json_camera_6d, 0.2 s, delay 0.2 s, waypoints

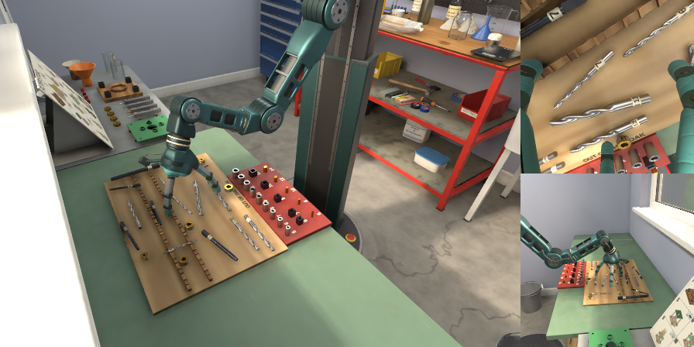R -207 48 967, 5 71 70, 47 -64 61, 148, tips 0 -87 151, 73 42 153, -73 42 153. Base. Camera 657, 1 -80 -60
{"arm": {"position": [-0.207, 0.048, 0.967], "rotation": [-0.884, -0.297, 0.362, 0.465, -0.638, 0.614], "gripper": 0.148, "thumb": [0.000, -0.087, 0.151], "index": [0.073, 0.042, 0.153], "middle": [-0.073, 0.042, 0.153]}, "base": [0.000, 0.000, 0.000]}

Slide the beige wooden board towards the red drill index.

{"arm": {"position": [-0.207, 0.032, 0.955], "rotation": [-0.894, -0.278, 0.353, 0.445, -0.648, 0.618], "gripper": 0.146, "thumb": [0.000, -0.076, 0.155], "index": [0.072, 0.042, 0.153], "middle": [-0.073, 0.042, 0.153]}, "base": [0.000, 0.000, 0.001]}
